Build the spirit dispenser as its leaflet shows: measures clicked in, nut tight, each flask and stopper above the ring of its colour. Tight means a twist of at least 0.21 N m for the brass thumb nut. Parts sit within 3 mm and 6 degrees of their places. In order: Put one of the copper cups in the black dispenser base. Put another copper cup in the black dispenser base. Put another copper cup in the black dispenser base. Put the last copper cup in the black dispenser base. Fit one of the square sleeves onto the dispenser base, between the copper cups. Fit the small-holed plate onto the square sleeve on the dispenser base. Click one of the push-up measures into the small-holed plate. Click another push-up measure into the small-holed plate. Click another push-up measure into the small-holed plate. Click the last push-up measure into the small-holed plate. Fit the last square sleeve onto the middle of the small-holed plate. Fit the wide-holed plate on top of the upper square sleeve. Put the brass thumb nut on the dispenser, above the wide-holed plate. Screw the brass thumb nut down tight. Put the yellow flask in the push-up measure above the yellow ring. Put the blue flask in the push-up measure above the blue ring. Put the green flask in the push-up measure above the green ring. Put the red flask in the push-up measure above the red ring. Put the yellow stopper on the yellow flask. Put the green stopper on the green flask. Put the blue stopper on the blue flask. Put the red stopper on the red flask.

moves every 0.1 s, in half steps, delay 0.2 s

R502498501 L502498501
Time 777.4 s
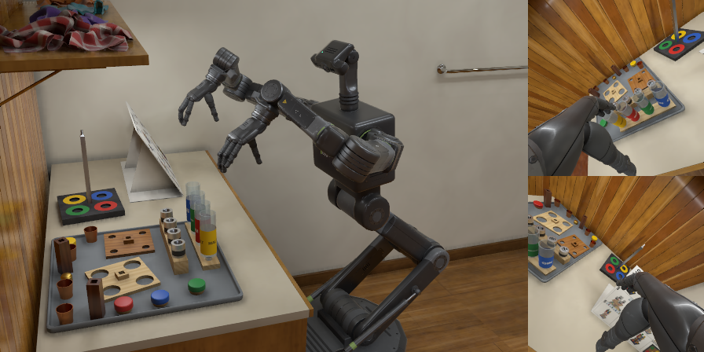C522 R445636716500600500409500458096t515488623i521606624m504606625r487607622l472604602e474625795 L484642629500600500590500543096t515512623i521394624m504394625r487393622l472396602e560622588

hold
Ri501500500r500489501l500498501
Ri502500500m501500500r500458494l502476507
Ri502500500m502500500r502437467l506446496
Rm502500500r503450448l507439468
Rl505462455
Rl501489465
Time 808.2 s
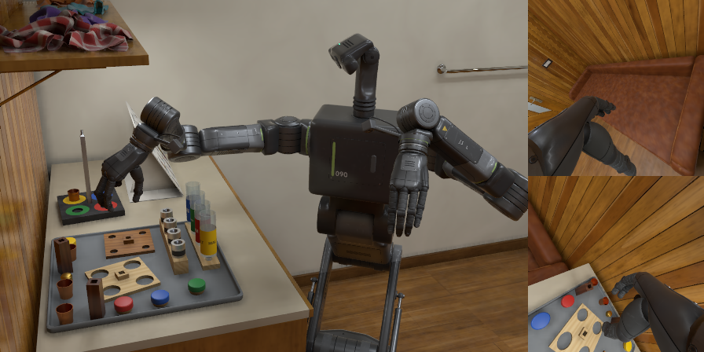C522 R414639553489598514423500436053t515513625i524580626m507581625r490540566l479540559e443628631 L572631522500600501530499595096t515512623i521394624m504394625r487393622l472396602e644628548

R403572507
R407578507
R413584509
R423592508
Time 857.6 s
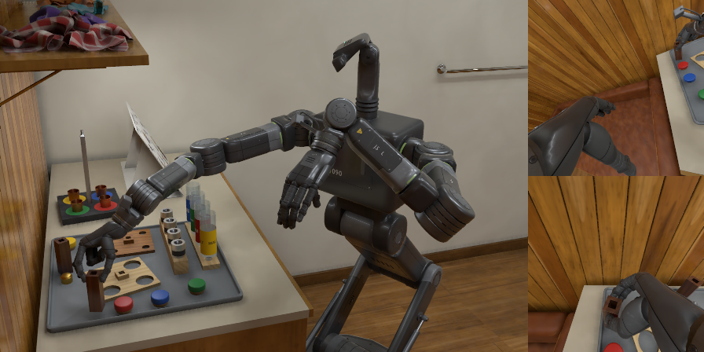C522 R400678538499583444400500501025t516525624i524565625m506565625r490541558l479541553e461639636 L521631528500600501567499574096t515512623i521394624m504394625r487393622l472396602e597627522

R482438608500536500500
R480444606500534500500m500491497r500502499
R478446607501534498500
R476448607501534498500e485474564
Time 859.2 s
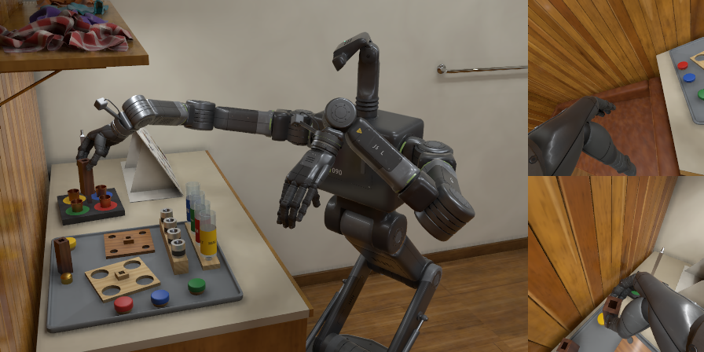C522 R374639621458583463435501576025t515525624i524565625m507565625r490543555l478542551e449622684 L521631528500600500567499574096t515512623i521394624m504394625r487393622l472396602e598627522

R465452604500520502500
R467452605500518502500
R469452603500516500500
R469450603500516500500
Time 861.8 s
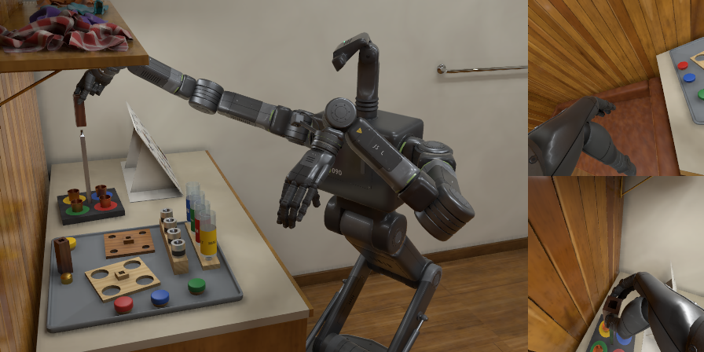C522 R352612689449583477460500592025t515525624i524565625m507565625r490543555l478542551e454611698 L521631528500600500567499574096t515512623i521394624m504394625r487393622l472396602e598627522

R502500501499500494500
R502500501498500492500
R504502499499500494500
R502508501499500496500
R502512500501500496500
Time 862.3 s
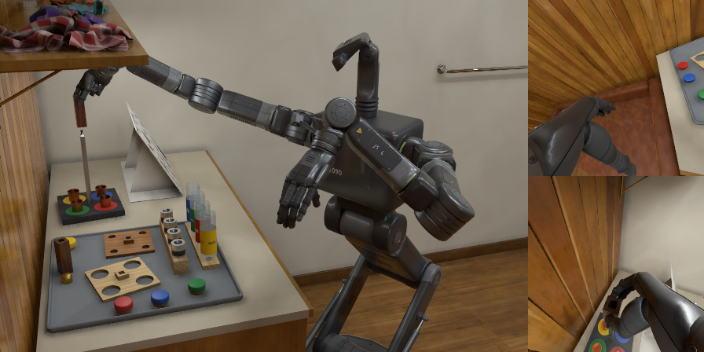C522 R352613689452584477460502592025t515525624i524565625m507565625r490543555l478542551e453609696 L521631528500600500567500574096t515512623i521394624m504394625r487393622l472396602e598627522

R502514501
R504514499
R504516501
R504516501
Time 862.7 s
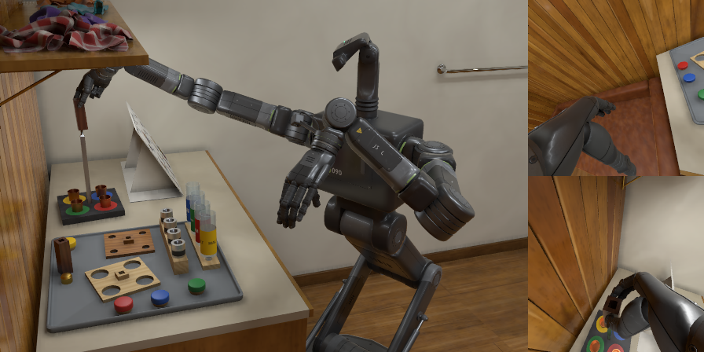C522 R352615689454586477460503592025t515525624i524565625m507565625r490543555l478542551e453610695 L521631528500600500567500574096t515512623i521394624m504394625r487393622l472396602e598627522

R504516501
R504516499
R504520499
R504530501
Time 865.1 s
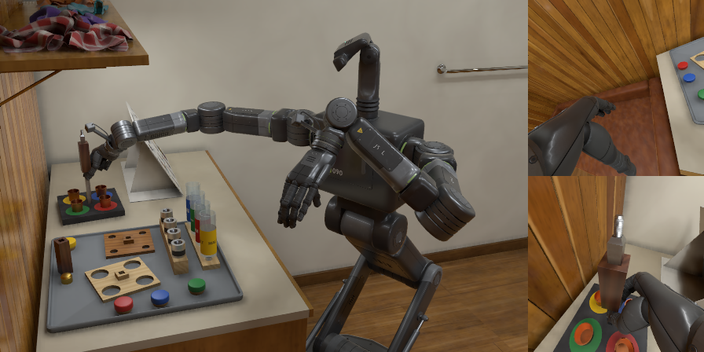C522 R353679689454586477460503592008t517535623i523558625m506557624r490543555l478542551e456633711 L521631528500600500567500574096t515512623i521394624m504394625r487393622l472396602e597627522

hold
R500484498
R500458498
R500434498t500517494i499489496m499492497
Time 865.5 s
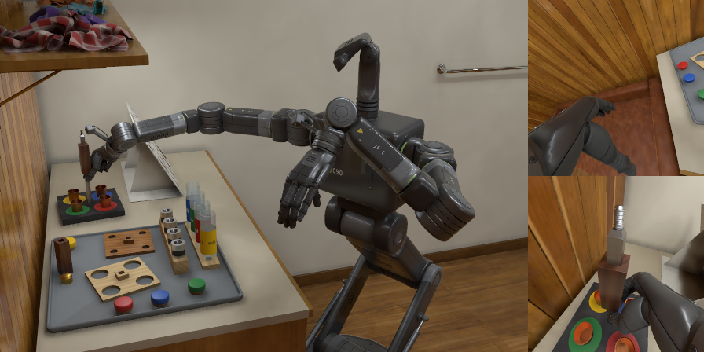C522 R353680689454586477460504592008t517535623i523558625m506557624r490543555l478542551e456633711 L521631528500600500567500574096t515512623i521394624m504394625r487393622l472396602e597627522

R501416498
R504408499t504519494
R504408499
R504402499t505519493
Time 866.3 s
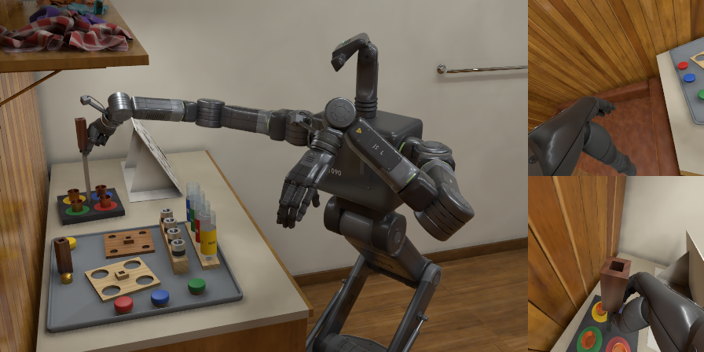C522 R353654689455586477461504592008t514534623i524558625m505557625r490543555l478542551e456628710 L520631528500600500567499574096t515512623i521394624m504394625r487393622l472396602e598627522

R504412499t506519493e495470481
R504412499e494470475
R502418500e494470469
R500422498i498492497m500495498e494464467
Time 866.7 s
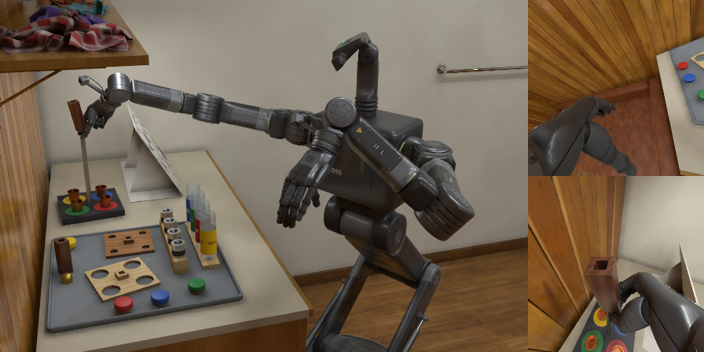C522 R353639689455586477461504592002t515538622i524555624m505556624r490543555l478542551e455623707 L521631528500600500567500574096t515512623i521394624m504394625r487393622l472396602e598627522

R498434499t501508497i498494498
R502432500
R504432501t499494504i500501502m501502504r500497511l501497509
R504428501t499495504i501500502m501501504
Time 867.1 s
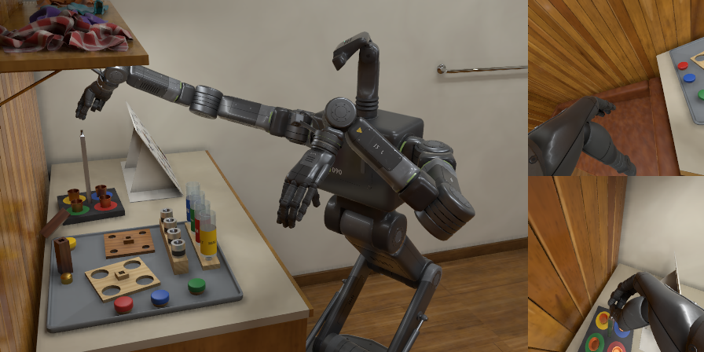C522 R352625689455586477460504592000t516545620i523553624m505550622r490543555l478542551e453616701 L520631528500600500567499574096t515512623i521394624m504394625r487393622l472396602e598627522

R504436499t499497503i501498501m501500502
R504462499t499502501i500497500l500500502
Rt500504499i499497499m500497499
Rt501512496i498494498m499493497r500500497l500501498
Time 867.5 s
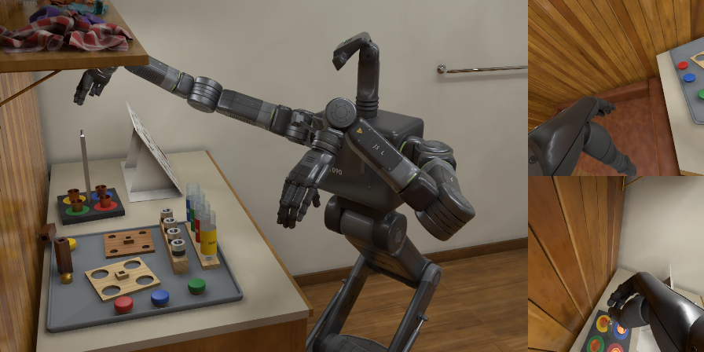C522 R352612689455586476460504592000t515540624i524552626m506551625r490540566l479539560e453608693 L521631528500600500567499574096t515512623i521394624m504394625r487393622l472396602e598627522

Rt502516494i498491497m499491496l501500497
Rt501507497i499496498m500496498r500500497l501501497
Rt500502499i500498499m500499499r500500497l501500497
R514500498t500499500i500501500m500502500
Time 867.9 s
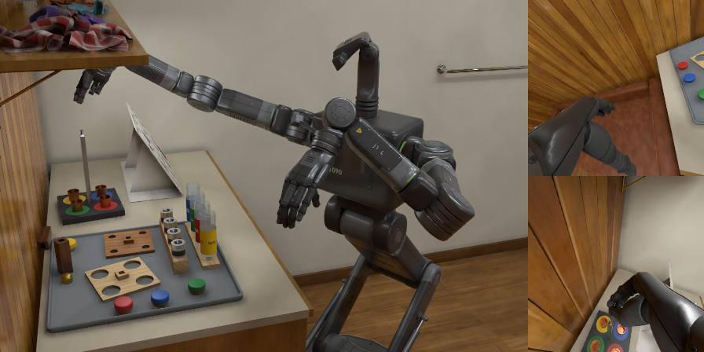C522 R352612689455586477460504592000t515543624i523550625m506549625r490540564l479539557e453607692 L520631528500600500567499574096t515512623i521394624m504394625r487393622l472396602e598627522

R534508497t499482503i503519504m501520504r500500501l500500501
R559518497t499458502i504540503m502543503l500500503
R582526498t500450499i500548499m500550500r500500504
R588528496t501464496i498536495r500500502
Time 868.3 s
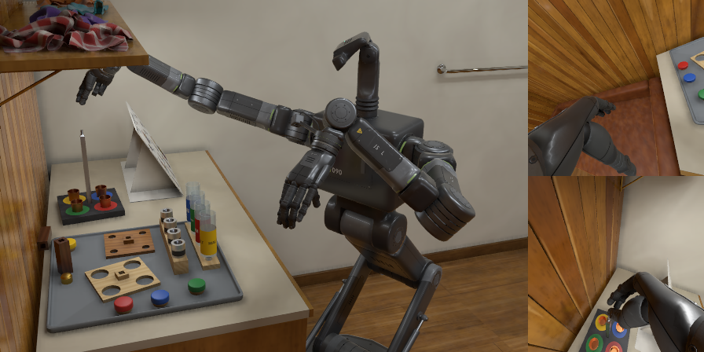C522 R356613689454586477461503592014t515532626i525561628m507561628r490540562l479539556e453610696 L521631528500600501567499574096t515512623i521394624m504394625r487393622l472396602e598627522

R573524496i497518495m498517496r500500502l500500502
R548514496m499506498
R524506496
Rt500499500
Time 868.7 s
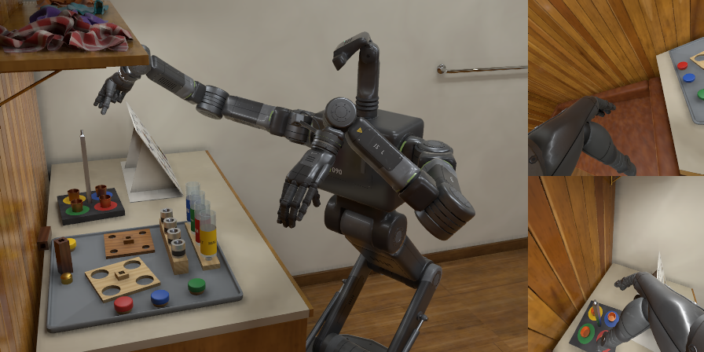C522 R371619688454586477461503592096t515489623i524601626m506605626r490540566l479539559e457619713 L521631528500600500567500574096t515512623i521394624m504394625r487393622l472396602e598627522

hold
hold
R504496501
B500500502
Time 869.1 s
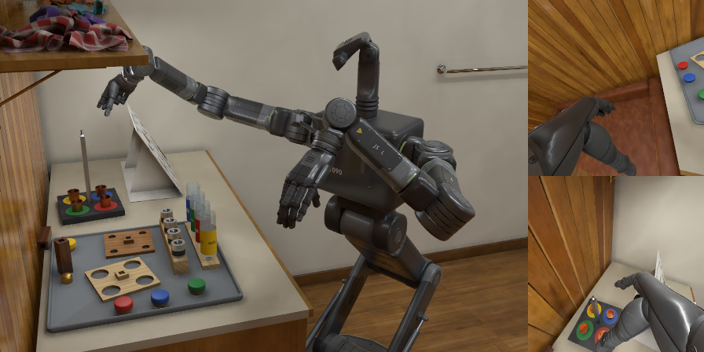C522 R372619688454586477460504592096t515488623i524601626m506606625r490540566l479539560e458620714 L521631528500600500567499574096t515512623i521394624m504394625r487393622l472396602e598627522

B499499510
B498498524
B497497539
B497496552
B496495563
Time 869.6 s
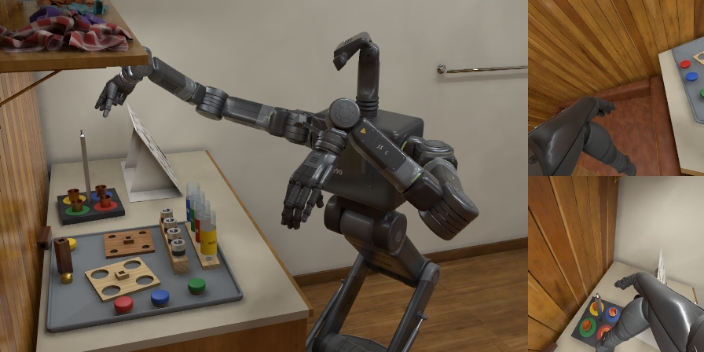C522 R371619682455586475458504590096t515488623i524601626m506606625r490540566l479539560e456620711 L524631527500600500565499576096t515512623i521394624m504394625r487393622l472396602e601627523

B496494571
B495493576
B495493577
B495494575
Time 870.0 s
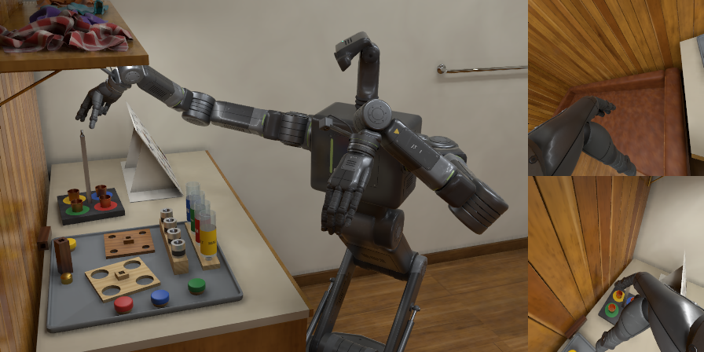C522 R367619649460586468443504582096t515488623i524601626m506606625r490540566l479539560e446620692 L545631522500600500551499586096t515512623i521394624m504394625r487393622l472396602e621627531

B496495569
B496495560
B497496548
B498497534
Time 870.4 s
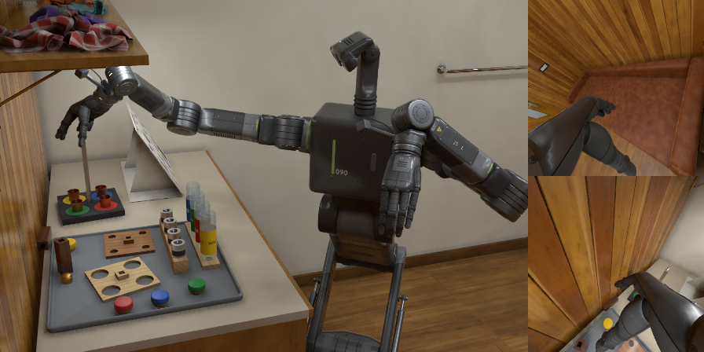C522 R370619608468586460427504568096t515488623i524601626m506606625r490540566l479539560e438620667 L571631521500600500531500595096t515512623i521394624m504394625r487393622l472396602e644627547

B499498519
hold
hold
hold
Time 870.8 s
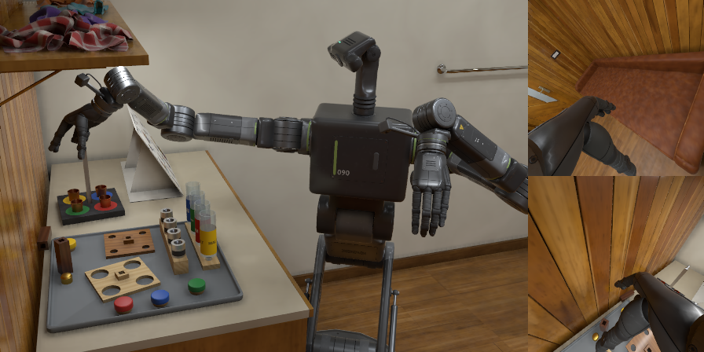C522 R375619587472586457420504560096t515488623i524601626m506606625r490540566l479539560e437620653 L584631523500600501521500598096t515512623i521394624m504394625r487393622l472396602e654627556

hold
E498501
E483504
E459510
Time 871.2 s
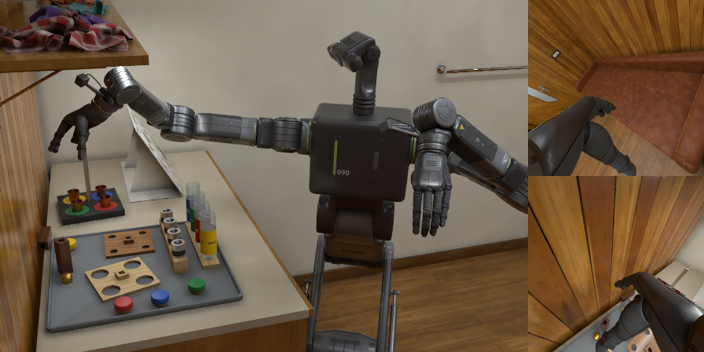C522 R375619587472586457420504560096t515488623i524601626m506606625r490540566l479539560e436620653 L584631523500600501521499598096t515512623i521394624m504394625r487393622l472396602e654627556

E439514
E437515
E456510
hold
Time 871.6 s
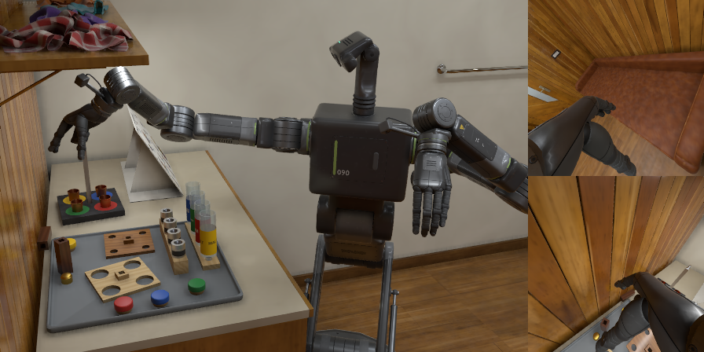C522 R375619587472586457420504560096t515488623i524601626m506606625r490540566l479539560e437620653 L584631523500600501521499598096t515512623i521394624m504394625r487393622l472396602e653627556

hold
hold
hold
hold
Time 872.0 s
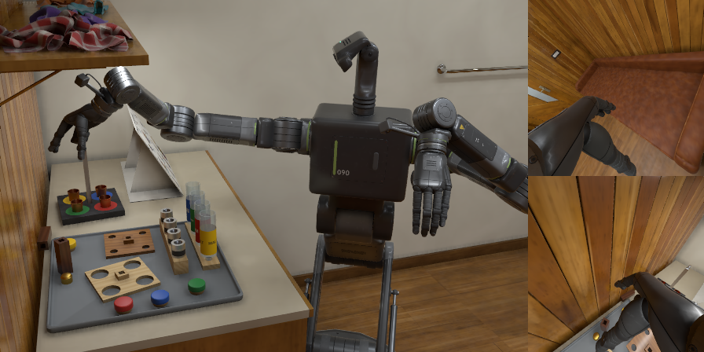C522 R375619587472586457420504560096t515488623i524601626m506606625r490540566l479539560e436620653 L584631523500600501521500598096t515512623i521394624m504394625r487393622l472396602e653627556

hold
R490520512498510502500
R474544522498520504500
R458572534498530506500
R452584540496536506500
R450592546496538506500
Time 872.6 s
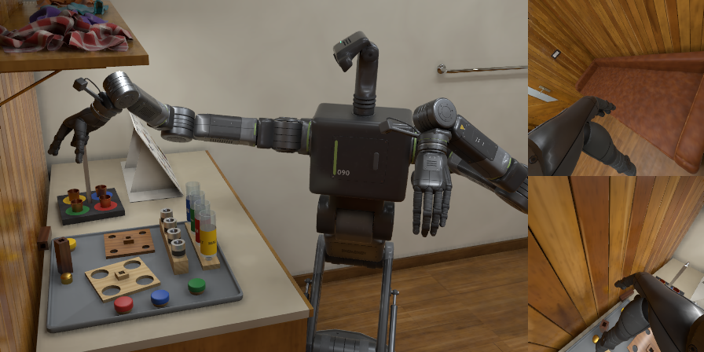C522 R373624589469585458424503565096t515488623i524601626m506606625r490540566l479539560e436622655 L584631523500600501521500598096t515512623i521394624m504394625r487393622l472396602e653627556

R450594550498536506500
R452592550498534506500
R454592552498532506500
R456590556498530506500
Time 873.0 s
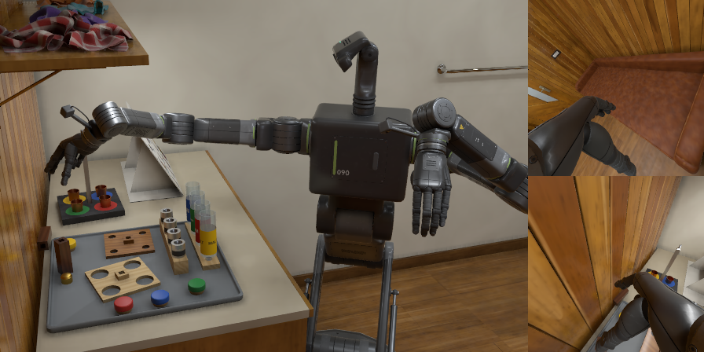C522 R362642598456583466442502581096t515488623i524601626m506606625r490540566l479539560e436626658 L584631523500600500521500598096t515512623i521394624m504394625r487393622l472396602e653627556

R458592558500528506500
R458590560500524506500
R458590560500522504500
R458588564500520504500
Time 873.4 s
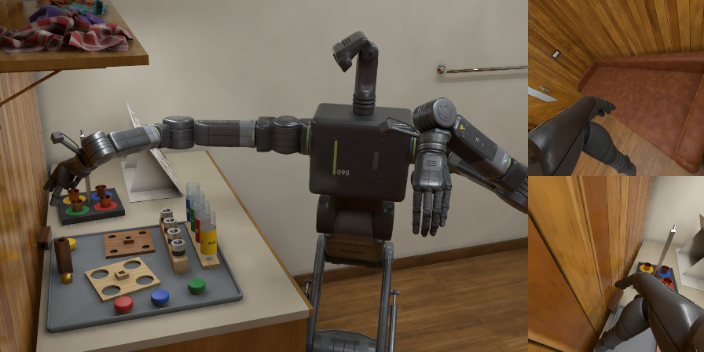C522 R352661609446581476460501592096t515488623i524601626m506606625r490540566l479539560e436629659 L584631523500600500521500598096t515512623i521394624m504394625r487393622l472396602e654627556

R458586562500516504500
R458584560500512502500e504518476
R462580552500508500500e504524464
R470560538e504524462
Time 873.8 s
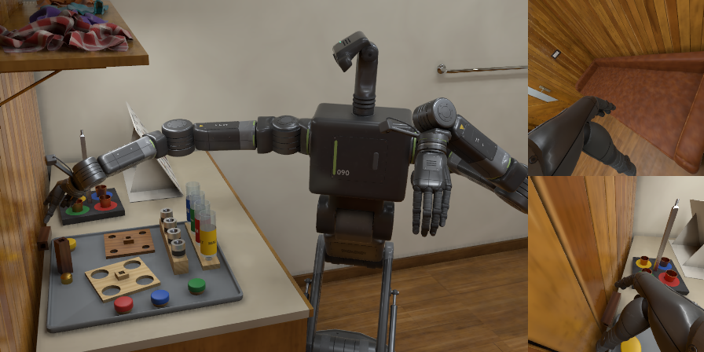C522 R343680621441579484473500596096t515488623i524601626m506606625r490540566l479539560e436633657 L584631523500600500521500598096t515512623i521394624m504394625r487393622l472396602e654627556

R484544522
R494522508
R502508504
R504500500
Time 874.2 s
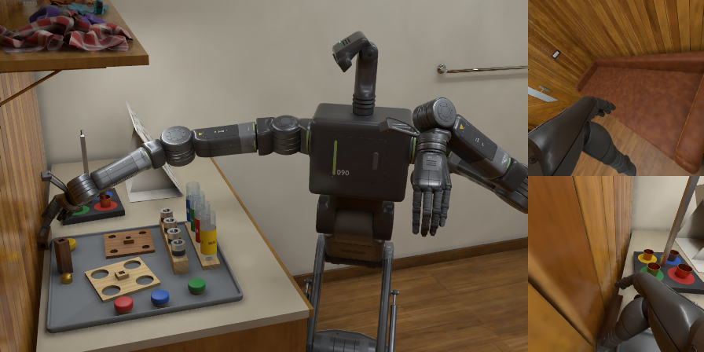C522 R336695630440579486477500597096t515488623i524601626m506606625r490540566l479539560e437638650 L584631523500600500521500598096t515512623i521394624m504394625r487393622l472396602e654627556

hold
hold
R502496502
hold
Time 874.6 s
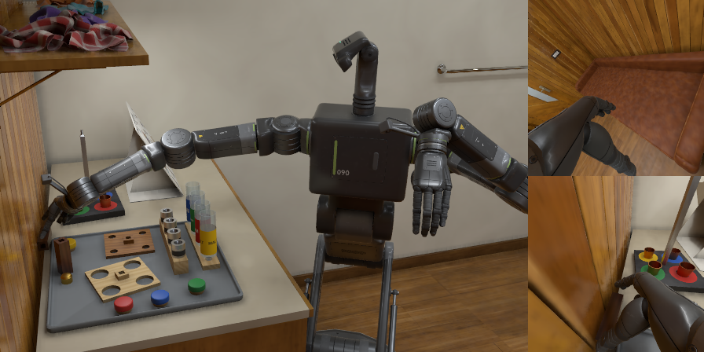C522 R336695630440579486477500597096t515488623i524601626m506606625r490540566l479539560e437639649 L584631523500600500521500598096t515512623i521394624m504394625r487393622l472396602e654627556

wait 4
R502496500
hold
hold
hold
Rt500499500i500506498
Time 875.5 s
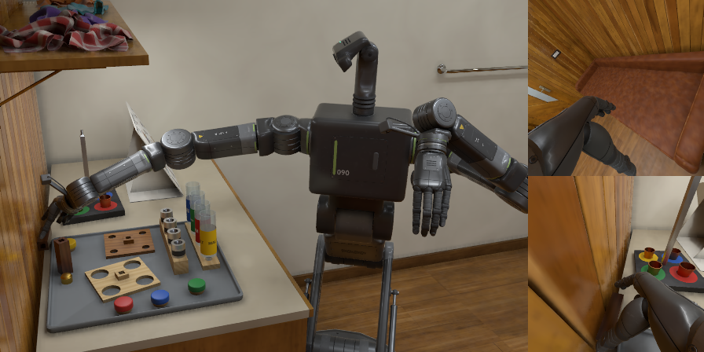C522 R335695630440579486477500597096t515488623i524601626m506606625r490540566l479539560e437639649 L584631523500600500521500598096t515512623i521394624m504394625r487393622l472396602e654627556

Rt500493497i499513495m500505498r500499505l500499501
Rt499486493i498519490m499513493r498509529l501499514
Rt499481487i498521485m498518488r496543547l497519540
Rt502483486i498517486m498517486r494581534l492562539
Rt502489490i499509490m499512489r496574511l489581510
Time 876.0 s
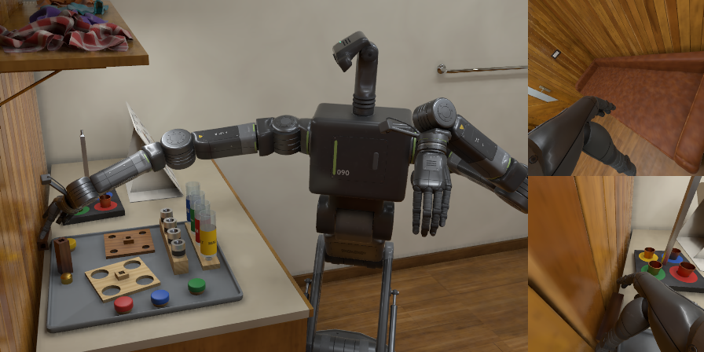C522 R335695630440579486477500597096t515481620i523613621m506612623r490539576l479538564e437639649 L584631523500600500521500598096t515512623i521394624m504394625r487393622l472396602e654627556

Rt499495495i500504495m500507494r502548491l493562486
Rt499498498m500503498r503519491l498529480
Ri500501499r503509495l501510490
R504500500500500502500t500505505i500495505m500494505r501495505l503494506
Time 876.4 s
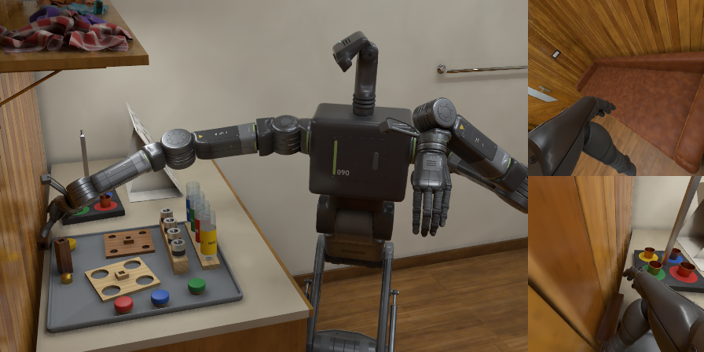C522 R335695630440579486477500597096t516464607i521629608m504630608r485622609l469615594e437639649 L584631523500600500521500598096t515512623i521394624m504394625r487393622l472396602e654627556

R504508500t500512510i500489510m500489510r500489509l503492508
R502512500502498502500i500488510m500488510r500488510l502492508
R502514498504498502500t500510507i500487509m500488509r500489508l500493506
R502516498t500506504i500492505m500494504r500495504l500497503
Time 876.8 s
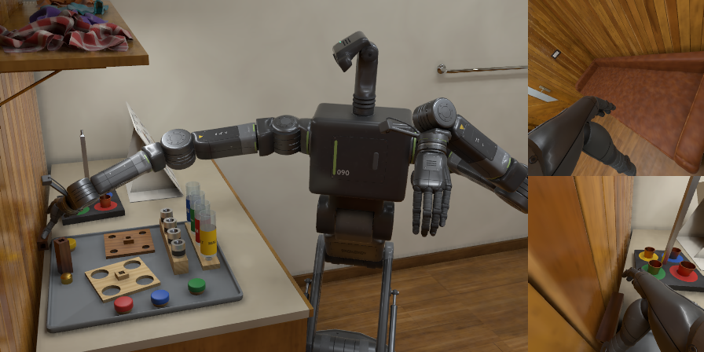C522 R336696629440579486477500597096t515468611i521625612m504625613r488624611l471617592e437639649 L584631523500600500521500598096t515512623i521394624m504394625r487393622l472396602e654627556

R504516500t500504502m500495503r500496502l500496503
R502514502t500504502
R504514500t500499500i500498501m500498501
R504510500t500502500i500494502m500496501
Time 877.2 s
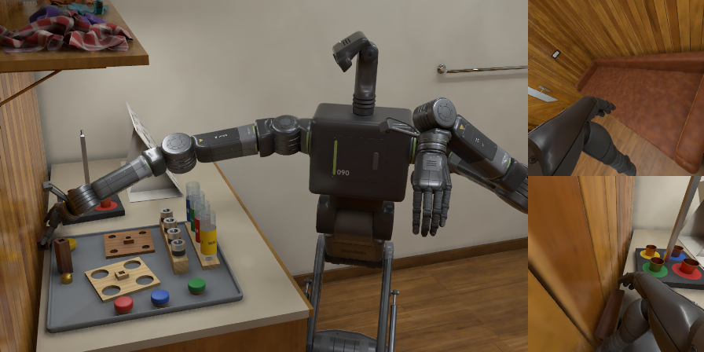C522 R335700629439578487476497597096t515479619i521612621m504614621r488614618l472611597e438642646 L584631523500600501521499598096t515512623i521394624m504394625r487393622l472396602e654627556

Rt500498499i500499500m499500500
R502498502t500502501i500502499m500501500
hold
hold
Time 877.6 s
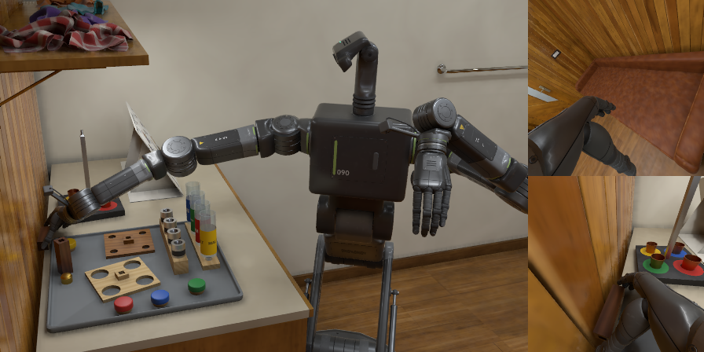C522 R335703629439578487476498597096t515480619i521609622m504611622r488613618l472610598e438643645 L584631523500600501521499598096t515512623i521394624m504394625r487393622l472396602e654627556

Rt500504502i500498502m500497502r500497502l500497503
R502498500t500508504i500492504m500491503r500492504l500492506
Rt500512504i500486504m500487502r500488503l500490506
Rt500511503i500488503m500488501r500488502l501491505
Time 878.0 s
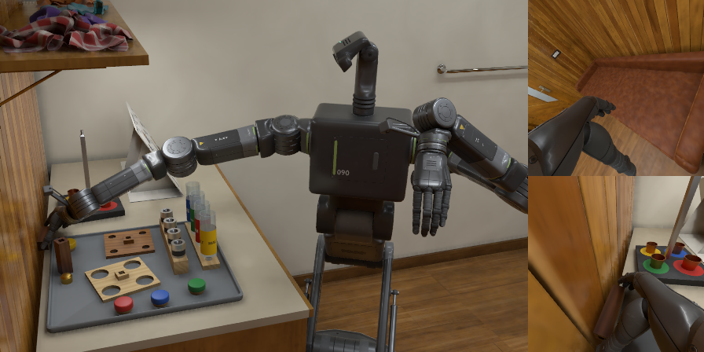C522 R335703629439578487476498597096t515482620i521612621m504612623r488613618l472609599e438643645 L584631523500600501521500598096t515512623i521394624m504394625r487393622l472396602e654627556

Rt500502500i500501500m500503500r500497500l500499501
Rt500507502i500500501m500504500r499501500
Rt500513503i500495502m500501500r499503500
R502496502i499491503
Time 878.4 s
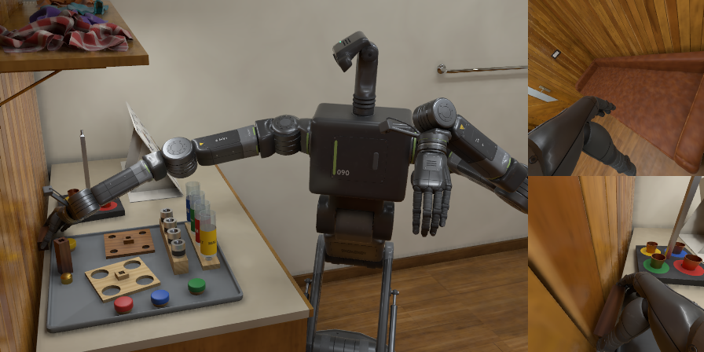C522 R335703629439578487476497597096t515489623i521603625m504603625r488601621l472600605e438644644 L584631523500600501521500598096t515512623i521394624m504394625r487393622l472396602e654627556

Rt501515503i499486503m500493501r500496500l500499500
Rm500493501r500493500l500497502
Ri499488503
Rt501517504m500496501
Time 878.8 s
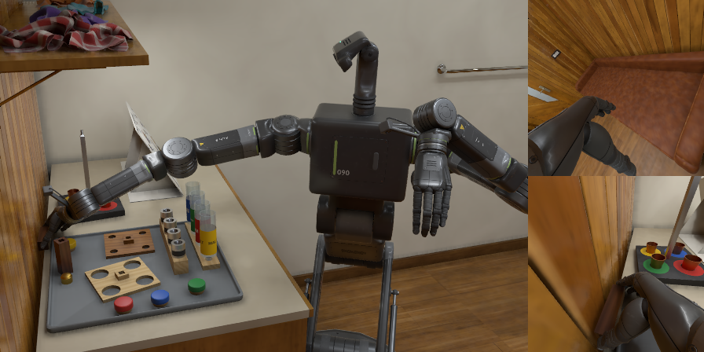C522 R335703629439578487476497597096t515491624i522605624m504604625r487603621l472599605e438644644 L584631523500600501521499598096t515512623i521394624m504394625r487393622l472396602e654627556

hold
R504486500
R504462500
R512438488
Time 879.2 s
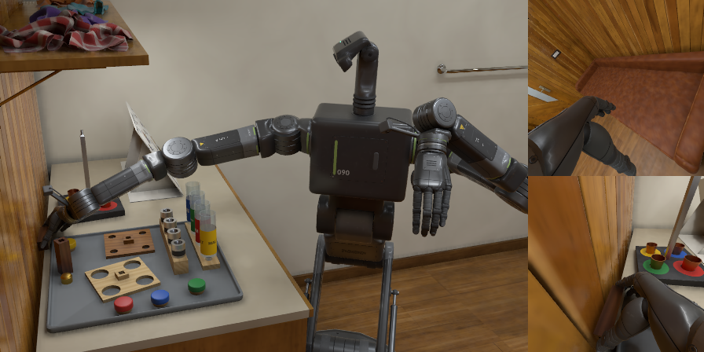C522 R335702629439578487476497597096t515488623i522603625m504603626r487597621l472597606e438644644 L584631523500600500521500598096t515512623i521394624m504394625r487393622l472396602e653627556

R530424466t499512502m500492500
R550422446t499505500m500497500r500501500l500501499
R560424436500498500500
R562428432t499487497i500513497
